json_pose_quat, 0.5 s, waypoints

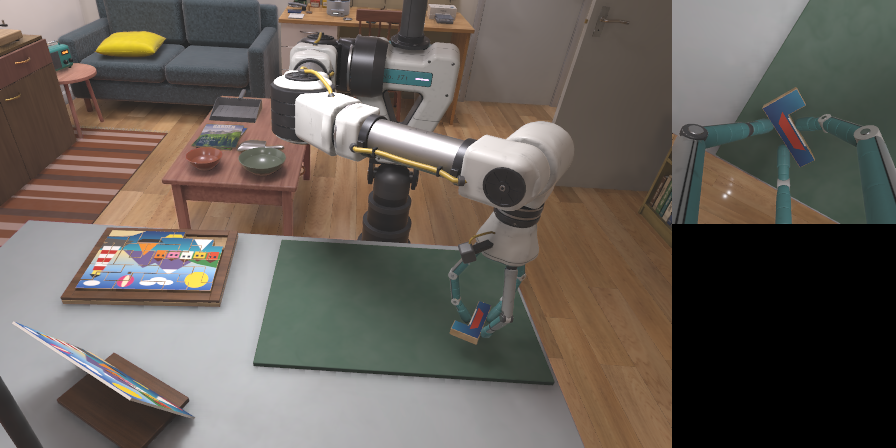R 574 183 72, 1 0 -100, -98 -20 -1, 28, tips 0 -20 199, 18 10 200, -17 9 199. Base. Camera 1127 24 615, -81 -13 -58, -18 98 4
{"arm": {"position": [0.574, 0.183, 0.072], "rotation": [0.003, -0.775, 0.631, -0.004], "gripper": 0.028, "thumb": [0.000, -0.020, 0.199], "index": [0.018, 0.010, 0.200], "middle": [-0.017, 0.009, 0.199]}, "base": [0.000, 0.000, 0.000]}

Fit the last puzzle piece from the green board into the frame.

{"arm": {"position": [0.523, 0.021, 0.072], "rotation": [0.003, -0.932, 0.362, 0.001], "gripper": 0.015, "index": [0.014, 0.008, 0.198], "middle": [-0.014, 0.010, 0.198]}, "base": [0.000, 0.001, 0.000]}
